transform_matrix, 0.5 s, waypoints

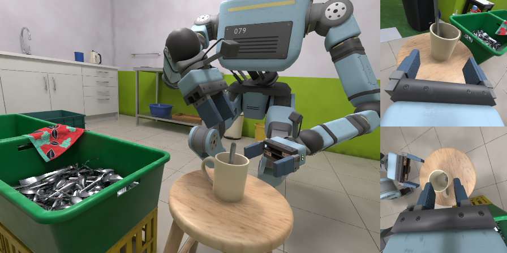R 689 52 645, 0 57 -82, 96 -21 -15, 42. L 573 140 529, 76 -62 -21, -63 -78 0, 94. Camera 1061 171 710, -87 -44 -23, -46 88 6
right matrix: 0.263 0.965 -0.002 0.689 0.792 -0.215 0.572 0.052 0.551 -0.152 -0.820 0.645; gripper: 0.042
left matrix: 0.164 -0.629 0.760 0.573 -0.129 -0.777 -0.616 0.140 0.978 0.003 -0.208 0.529; gripper: 0.094

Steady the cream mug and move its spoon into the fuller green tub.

right matrix: 0.264 0.964 0.000 0.691 0.791 -0.217 0.572 0.094 0.552 -0.151 -0.820 0.582
left matrix: 0.164 -0.629 0.760 0.651 -0.129 -0.777 -0.616 0.079 0.978 0.003 -0.209 0.506
